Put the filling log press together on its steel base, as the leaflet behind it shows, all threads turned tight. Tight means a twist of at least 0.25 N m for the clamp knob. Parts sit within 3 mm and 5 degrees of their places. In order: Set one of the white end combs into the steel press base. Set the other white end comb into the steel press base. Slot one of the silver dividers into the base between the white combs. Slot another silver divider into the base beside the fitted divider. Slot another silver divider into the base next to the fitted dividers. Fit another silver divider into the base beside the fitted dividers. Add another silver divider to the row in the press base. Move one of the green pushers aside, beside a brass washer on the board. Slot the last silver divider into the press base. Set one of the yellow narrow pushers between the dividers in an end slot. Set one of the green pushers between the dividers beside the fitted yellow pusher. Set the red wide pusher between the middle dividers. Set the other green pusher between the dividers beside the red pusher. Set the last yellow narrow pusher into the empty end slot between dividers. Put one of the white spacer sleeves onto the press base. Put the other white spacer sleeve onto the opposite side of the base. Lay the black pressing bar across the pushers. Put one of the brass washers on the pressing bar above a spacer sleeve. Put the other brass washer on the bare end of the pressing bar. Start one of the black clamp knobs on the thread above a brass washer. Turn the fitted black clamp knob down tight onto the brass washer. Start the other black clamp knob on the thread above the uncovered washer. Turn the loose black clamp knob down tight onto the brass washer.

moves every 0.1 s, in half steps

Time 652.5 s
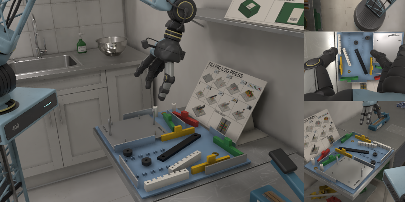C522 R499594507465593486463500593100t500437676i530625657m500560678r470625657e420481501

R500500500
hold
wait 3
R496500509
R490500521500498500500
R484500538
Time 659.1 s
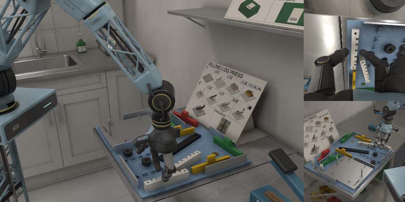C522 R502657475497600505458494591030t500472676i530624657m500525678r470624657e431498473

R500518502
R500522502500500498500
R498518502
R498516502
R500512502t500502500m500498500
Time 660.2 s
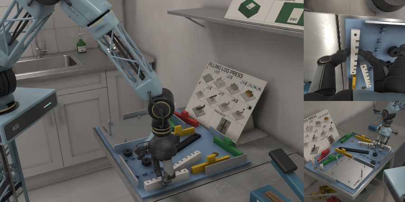C522 R502663475498600505458494591019t500478676i530624657m500520679r470624657e434501472

Rt500522490i500493506m500466483r500493506
Rt500531484i500493506m500455473r500493506
R500500500i500492506r500492506
Rt500530485i500492506r500492506
Ri500492506r500492506
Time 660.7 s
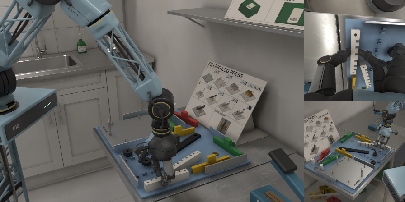C522 R502663475498600505458494591015t500480675i530614665m500518677r470614665e434502472

Ri500492505m500455473r500492505
R500498500i500492505r500492505
R500486500500502500500i500492504r500492505
R498472502500504500500i500492504r500492504
R496454511502512500500i500493504r500495503
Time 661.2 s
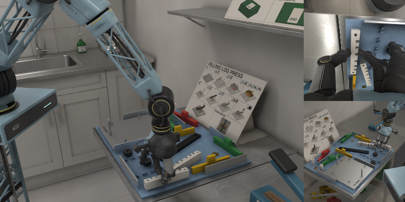C522 R502661475498600505459494591015t500480675i530602673m500518677r470602673e433500473

R492442526502524500500i500493503r500496502
R482440557500540500500r500497501
R474446588500554500500
R472462603500562502500r500498501e478452593
R471476599500564502500r500497501
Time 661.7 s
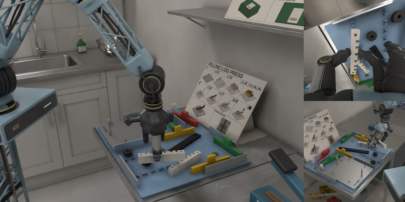C522 R497648490500600506492494599015t500480675i530595676m500518677r470597675e425487489

R472488594500564500500
R473492590500564500500
R474496586500564502500
R476498583502564502500
R477498579502562500500
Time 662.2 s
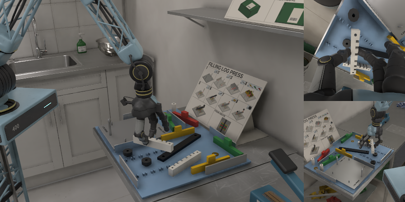C522 R490646514503600505550494586015t500480675i530595676m500518677r470594676e421481510

R477498573500560500500
R479498570500558500500
R481500570500556500500
R480500566500554500500
R480500566500554500500
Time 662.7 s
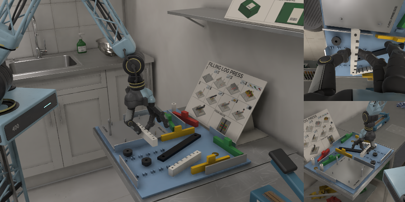C522 R484645535506600503590494543015t500480675i530595676m500518677r470594676e417479529

R482498566500554500500
R482498566500554500500
R482500566500554500500
R480500566500554500500
R480498568500554500500e470506576
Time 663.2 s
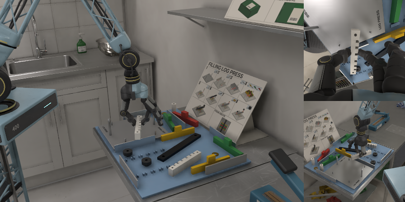C522 R479646553506600499600494493015t500480675i530595676m500518677r470594676e412479548

R481498570500554500500
R479498572500552500500
R479500572500552500500
R478500577500554500500
R476500583500556500500
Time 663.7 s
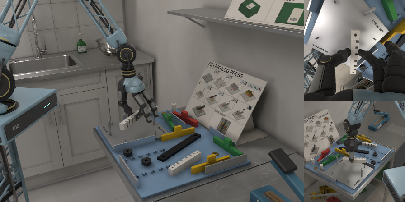C522 R473646572505600496584494446015t500480675i530595676m500518677r470594676e403482567

R475500592500556500500
R472502596500556500500
R472508594500552500500
R475516581500542500500
R484524559502528500500
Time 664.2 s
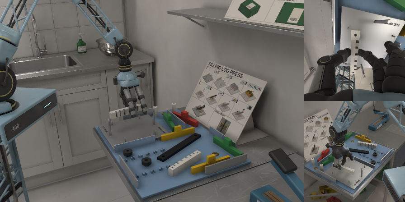C522 R467647594503600494552494415015t500480675i530595676m500518677r470594676e392489586

R491530533502516500500
R497528513502508500500
R498518502
R500510498500500500500
hold
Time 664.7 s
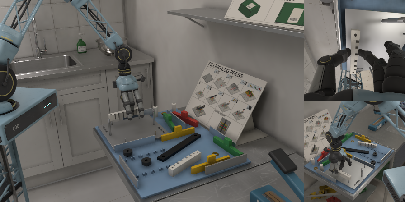C522 R465653600502600494542494409015t500480675i530595676m500518677r470594676e393493591

hold
hold
hold
hold
R500498500500502500500
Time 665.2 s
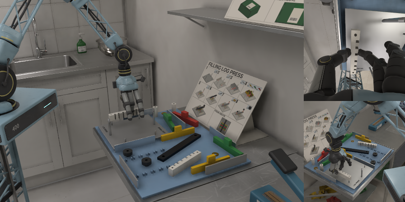C522 R465654601502600494542494409015t500480675i530595676m500518677r470594676e393493591

hold
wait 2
R500502500
R498504500501500504500
R498506502
R500506500
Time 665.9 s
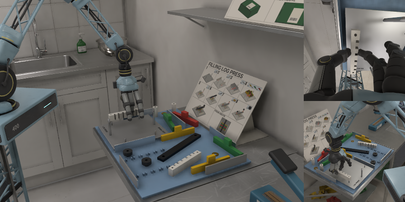C522 R465654601501600495541495409015t500480675i530595676m500518677r470594676e394494591

R498506500e500506508
R500504500
R500504500
R500506498
R500506498
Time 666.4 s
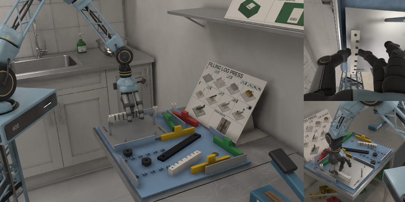C522 R465656601500600495541495409015t500480675i530595676m500518677r470594676e395495593

R500506498
R500506500
R500506500
R500506500
R500508500
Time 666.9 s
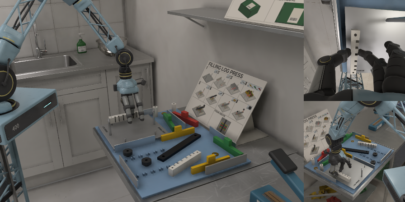C522 R465658601500600494541495409015t500480675i530595676m500518677r470594676e396496593

R500508500
R500508500
R500508500
R500508500
R500506500
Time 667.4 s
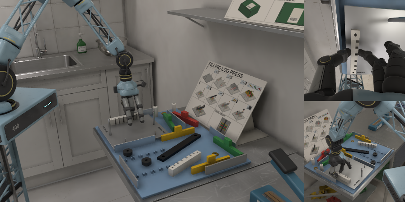C522 R465660601500600495541495409015t500480675i530595676m500518677r470594676e397498594

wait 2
R500500498
hold
Rt500517493m500473487
R500502500t500502499m500497499
Rt500499500m500500501
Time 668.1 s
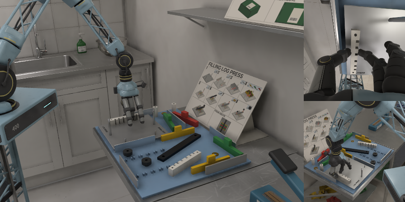C522 R465661601500600495541495409016t500479675i530595676m500519678r470594676e398498594

Rm500501500
Rt500499500
Rm500500499
Rt500496500m500503500
Rm500503500
hold
Ri500514493m500502500r500514493
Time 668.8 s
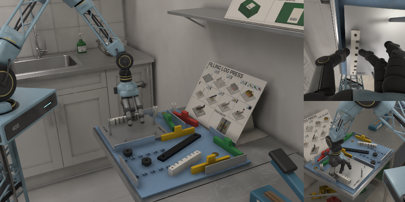C522 R465661601500600495541495409025t500475675i530595676m500523678r470594676e398498594

Ri500517491r500517491
R500494500i500517490r500517490
R500482500t500499500i500516489m500501500r500516489
R502470491i500513490m500501500r500513490
R509460477500498500500i500509493r500510492
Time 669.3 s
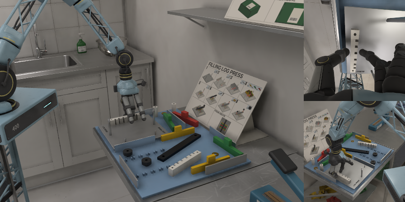C522 R465658600501600495541495409028t500473675i530620661m500525678r470619662e396496593

R523462454500496500500
R537470426500494500500i500502498
R547482409500494500500
R550492403500492500500i500501499r500501499
R550496403500492500500i500504496
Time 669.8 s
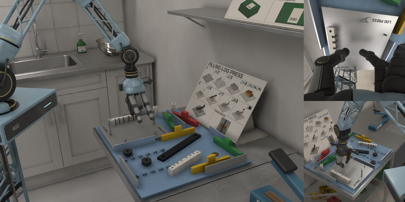C522 R475651581501600495546495411029t500473675i530622660m500525678r470624657e403491581

R548498403498492500500i500504496
R548500403498492500500e544502459
R548500403500490498500e546504457
R548498403500490498500i500503497e544502451
R548498403500490498500i500503497e546502449
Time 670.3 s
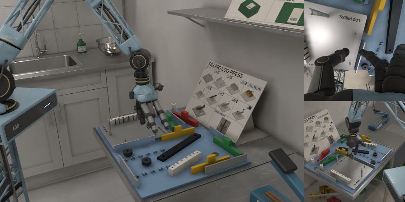C522 R488651556502600495554495416029t500473675i530622660m500525678r470625657e416491568

R548500403500490498500e546506447
R548500403500490500500
R548498403500490500500i500503497
R550498405500490498500
R548498403500490498500
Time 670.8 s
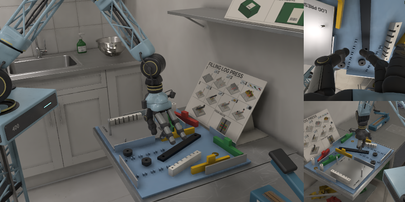C522 R501651530503600496562495421029t500473675i530620661m500525678r470625657e428493553

R548498403500492498500i500503497
R548500403500492498500
R549504405500492498500i500503497
R544508412500494498500i500503497
R535514429500496500500i500503497
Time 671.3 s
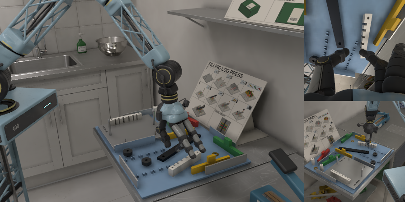C522 R514652505504600496567494426029t500473675i530618663m500525678r470625657e439498538

R526516449500496500500i500503497
R515520468
R508520482
R505514493
R502508498
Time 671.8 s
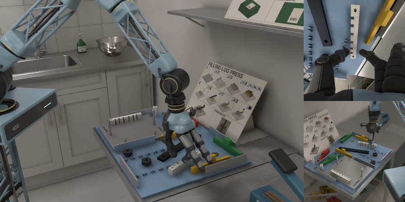C522 R518656496503600496569495427029t500473675i530616665m500525678r470625657e444502532

hold
Ri500506495
hold
Ri500505496
Ri500505496
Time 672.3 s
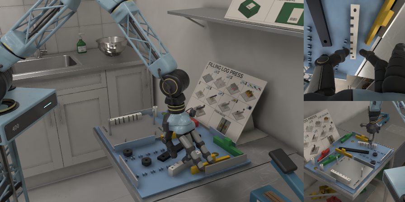C522 R518657496504600496569495427029t500473675i530618663m500525678r470625657e444502532

Ri500505496
Ri500505496
hold
hold
R500512500i500502498
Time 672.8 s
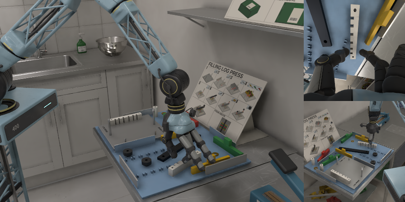C522 R518657496504600496569494427029t500473675i530623659m500525678r470625657e444502532

R498522500
R498524500
R498520500
R500516500
R500516500t500501501i500502498m500498500
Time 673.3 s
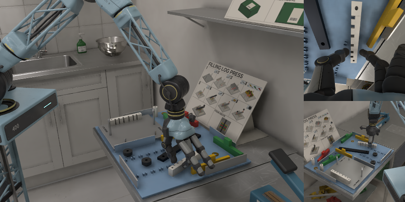C522 R518662497504600496569495427029t500473675i530623659m500525678r470625657e447505531

R500510500t500504501m500495500
R500506498
R500504498t500505500m500495500
R500504500500498500500t500506500m500495500
Rt500501500m500499500
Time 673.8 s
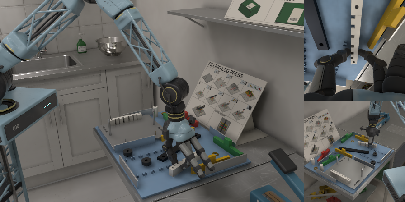C522 R518664497504600496569494428019t500478676i530622659m500520679r470625657e448506531

Rt500511496i500501499m500483493r500497503
Rt500522490i500497502m500466483r500493506
Rt500531484i500494505m500455473r500493506
Ri500493506r500492506
Rt500530485i500494504r500492506
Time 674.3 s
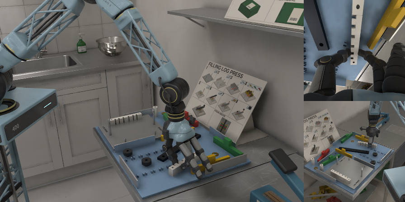C522 R518664497504600496569495428014t500480675i530614666m500518677r470617663e448507531

Ri500495503m500455473r500492506
Ri500495503r500492505
R500498500i500493504r500492505
R500488500i500492504r500492505e494494510
R498478500i500493504r500492505
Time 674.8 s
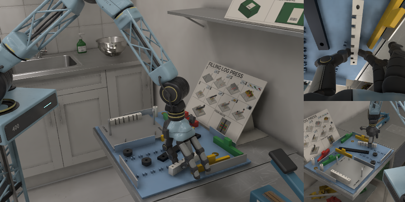C522 R518663497504600496569495428014t500480675i530602673m500518677r470604672e448506532

R493462506500502498500i500494503r500493504
R487452515500504498500i500494503r500496502
R469450538500508500500
R451456558500510502500
R442468570500512500500i500498501r500498500
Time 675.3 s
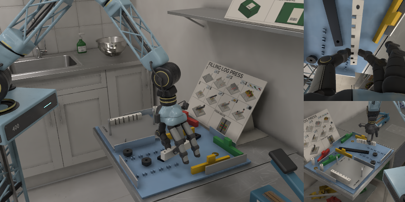C522 R510651506504600496565494424014t500480675i530596676m500518677r470598675e438497538

R438480573500512500500
R436490574500514502500r500497501
R437496576500514502500
R437498578500516500500
R437498576500516500500
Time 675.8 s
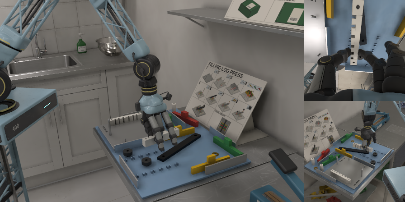C522 R493649526504600495553493416014t500480675i530595676m500518677r470595676e425489550

R437500576500514502500
R437500576500512502500
R437502576500512500500e452488550
R438500573500512500500e451490546
R446504563500508500500e461494537
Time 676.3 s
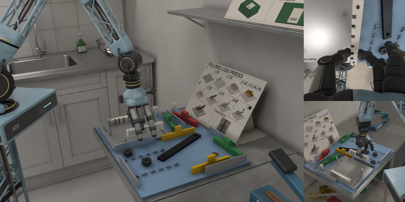C522 R477650546503600494543493410014t500480675i530595676m500518677r470595676e412485563

R459510548500506500500e476500528
R476518528e494506518
R489522515e508510508
R497518503502500502500e513510501
R498510500e510506498
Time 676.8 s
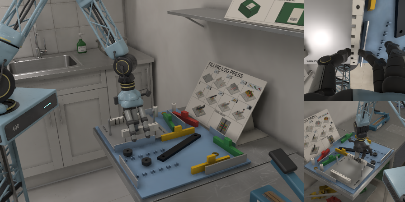C522 R472654551503600494542494409014t500480675i530595676m500518677r470595676e410487568

Re505502497
R500500500
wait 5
R500500500
R500502502498500498500
R500504502498498498500
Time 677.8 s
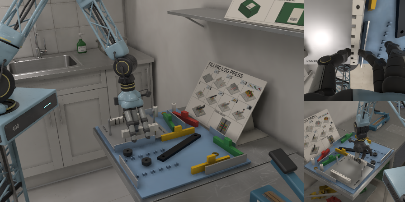C522 R472655551503600495542494409014t500480675i530595676m500518677r470595676e411487568

R498506502
R500506498
R500506498
R500504500
R500504500
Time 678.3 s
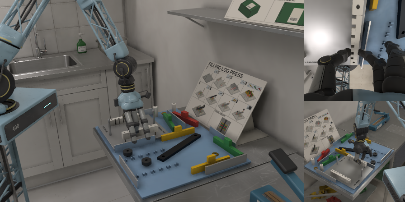C522 R472656552503600494542493410014t500480675i530595676m500518677r470595676e412488569

R500506500
R500508500
R500508500
R500506500
R500508500
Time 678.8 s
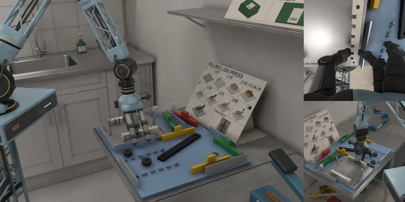C522 R472658552503600494542493410014t500480675i530595676m500518677r470595676e413489569

R500508498
R500508498
R500508500
R500506500
hold
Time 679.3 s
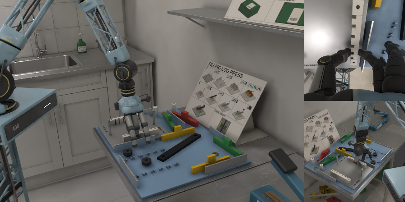C522 R472661552503600494542493410014t500480675i530595676m500518677r470595676e415490569

hold
R500502500t500523490m500464481
Rt500508497m500487495
Rt500499500m500500501
Rm500501500
Rt500499500
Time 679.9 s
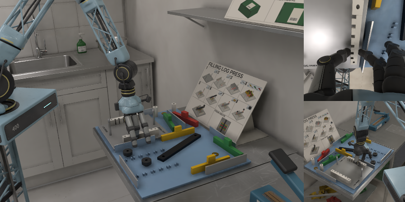C522 R472661552503600494542493410019t500478675i530595676m500520678r470595676e415491569

Rm500500499
Rt500497500m500502500
Rt500496500m500503500
Rt500496499
Rt500498500i500510495m500502500r500510495
Rt500499500i500517491r500519489
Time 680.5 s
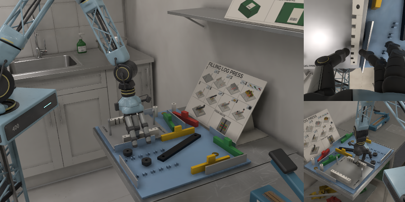C522 R472661552503600494542493410026t500474675i530601674m500524678r470600674e415491569

Ri500522486m500501500r500520488
R500488500t500499501i500517487m500501500r500518488
R500476498t500500501i500513489m500499500r500514490
R497462484500488500500t500504500m500495500
R495454466500474500500t500505500
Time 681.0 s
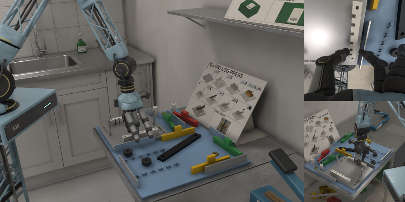C522 R472655550504600494548493412023t500475676i530623658m500522678r470623658e412488567

R493458442500456498500t500505500m500495500
R494472426498444498500t500505500m500496500
R493486424498442498500t500505498i500499501m500491497r500501499
R493494434498444500500t500501500i500501500m500499500r500502498
R493496440498448500500t500502499i500500501m500497499r500502498
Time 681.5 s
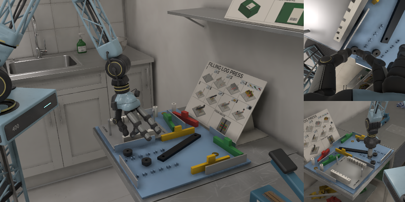C522 R470650534508600496581491442010t500481675i530624657m500514677r470622659e411479546

R496498446498450498500t500507498i500494505m500490497r500499501e507488439
R495498448498452498500t500500501i500499500m500502501r500503497e504490444
R495498448500452498500i500503497e504492446
R496500444500450498500i500507494e505494448
R495502442500450498500r500504496e504496446
